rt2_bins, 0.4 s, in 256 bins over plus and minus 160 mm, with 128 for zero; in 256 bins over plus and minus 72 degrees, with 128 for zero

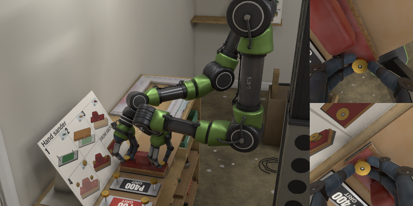R 522 129 923, 0 0 -100, -52 -85 0, 19, tips 0 -18 145, 12 18 147, -12 17 146. L 378 124 923, 0 -1 -100, -53 -85 0, 19, tips 0 18 145, 12 -17 146, -12 -18 147. Base. Camera 36 1272 1781, 27 -85 -45, -96 -29 -3

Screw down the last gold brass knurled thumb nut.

0 127 128 128 128 128 188 205 128 126 128 128 131 128 128 131 128 128 128 128 128 128 188 203 128 131 128 128 125 128 128 126 128 128 128 128
